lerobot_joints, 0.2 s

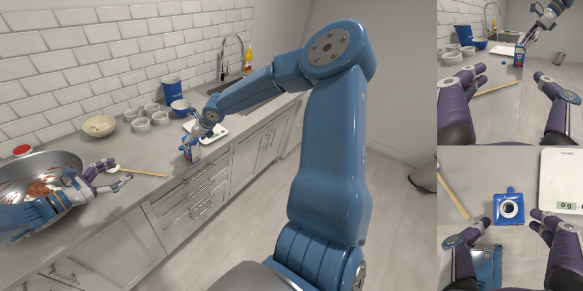R joints 154 41 107 -65 -20 115, 608 -384 127, 52 3 -85, 6 -100 -1, 67, tips 0 -43 146, 12 41 147, -12 41 147. L joints 120 -13 82 105 -74 -53, 634 -92 150, 17 -97 -17, -98 -18 0, 80, tips 0 49 146, 12 -48 147, -12 -48 147. Torso joints 746. Camera 138 -59 614, 52 -52 -68, -70 -72 1
{"right_j1.pos": 154.3, "right_j2.pos": 40.5, "right_j3.pos": 107.3, "right_j4.pos": -64.9, "right_j5.pos": -20.2, "right_j6.pos": 115.1, "right_grip.pos": 53, "right_thumb_x.pos": 0.0, "right_thumb_y.pos": -42.6, "right_thumb_z.pos": 145.8, "right_index_x.pos": 11.5, "right_index_y.pos": 41.3, "right_index_z.pos": 146.6, "right_middle_x.pos": -11.5, "right_middle_y.pos": 41.3, "right_middle_z.pos": 146.5, "left_j1.pos": 119.5, "left_j2.pos": -13.1, "left_j3.pos": 82.2, "left_j4.pos": 105.3, "left_j5.pos": -74.2, "left_j6.pos": -53.2, "left_grip.pos": 64, "left_thumb_x.pos": 0.0, "left_thumb_y.pos": 49.4, "left_thumb_z.pos": 145.8, "left_index_x.pos": 11.5, "left_index_y.pos": -47.9, "left_index_z.pos": 146.7, "left_middle_x.pos": -11.5, "left_middle_y.pos": -47.9, "left_middle_z.pos": 146.7, "t1.pos": 745.9}

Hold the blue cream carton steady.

{"right_j1.pos": 148.0, "right_j2.pos": 37.7, "right_j3.pos": 104.1, "right_j4.pos": -61.5, "right_j5.pos": -14.9, "right_j6.pos": 113.2, "right_grip.pos": 42, "right_thumb_x.pos": 0.0, "right_thumb_y.pos": -38.6, "right_thumb_z.pos": 145.8, "right_index_x.pos": 11.5, "right_index_y.pos": 30.3, "right_index_z.pos": 146.6, "right_middle_x.pos": -11.5, "right_middle_y.pos": 30.3, "right_middle_z.pos": 146.5, "left_j1.pos": 119.8, "left_j2.pos": -13.2, "left_j3.pos": 82.6, "left_j4.pos": 105.5, "left_j5.pos": -74.3, "left_j6.pos": -53.4, "left_grip.pos": 64, "left_thumb_x.pos": 0.0, "left_thumb_y.pos": 49.2, "left_thumb_z.pos": 145.8, "left_index_x.pos": 11.5, "left_index_y.pos": -48.3, "left_index_z.pos": 146.7, "left_middle_x.pos": -11.5, "left_middle_y.pos": -48.3, "left_middle_z.pos": 146.7, "t1.pos": 745.9}
